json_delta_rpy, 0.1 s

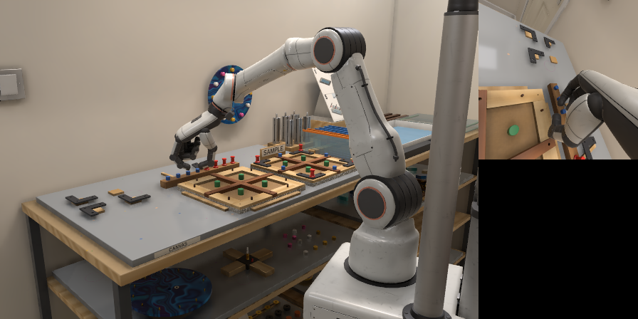R 688 -143 906, 4 -9 -99, 86 51 -1, 10, tips 25 44 154, 25 89 157, 9 61 104, -14 57 93, -31 57 82. Base. Camera -116 979 1312, 48 -84 -26, -87 -49 -1

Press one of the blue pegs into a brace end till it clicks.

{"arm": {"position": {"x": 9.4, "y": 4.8, "z": -0.3}, "rotation": {"roll": -0.7, "pitch": -0.1, "yaw": -4.5}, "little": {"little_x": -0.7, "little_y": -0.6, "little_z": 2.0}}}
